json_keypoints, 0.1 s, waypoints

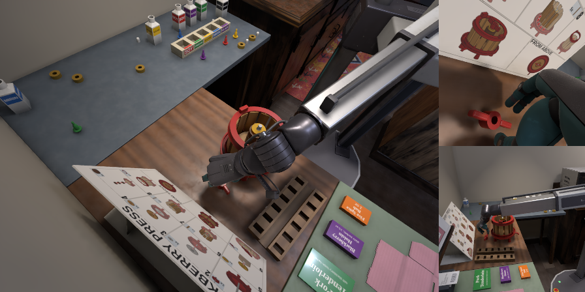R 693 -526 60, -34 -2 -94, 53 -83 -18, 39, tips 15 21 122, 23 75 123, 6 75 123, -9 31 79, -18 32 70. Base. Camera 951 -508 641, -53 -9 -85, -33 94 10
{"arm": {"points": [733.7, -523.5, 172.8, 677.1, -500.9, 65.3, 708.4, -550.1, 54.8], "thumb": [15.3, 20.5, 121.9], "index": [23.4, 74.6, 122.6], "middle": [6.1, 74.9, 123.0], "ring": [-9.0, 31.5, 78.6], "little": [-17.8, 32.1, 69.9]}, "base": [0.0, 0.0, 0.000]}

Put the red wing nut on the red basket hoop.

{"arm": {"points": [733.2, -523.7, 153.7, 678.9, -504.8, 45.4, 705.6, -546.8, 36.5], "thumb": [15.3, 26.5, 121.9], "index": [23.4, 71.6, 122.6], "middle": [6.1, 69.9, 123.0], "ring": [-9.1, 31.2, 77.6], "little": [-17.5, 32.5, 71.0]}, "base": [-0.3, 0.6, 0.000]}
